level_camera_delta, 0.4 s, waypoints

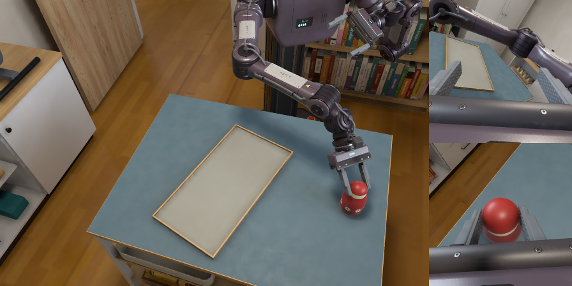R 344 956 599, 23 67 -71, -95 0 -31, 51. L 354 741 1034, -87 7 -49, -48 -41 78, 110. Base. Camera 1071, -6 76 64, 100 8 0

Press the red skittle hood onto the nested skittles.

R500502500500500500515 L500500500 B500500500
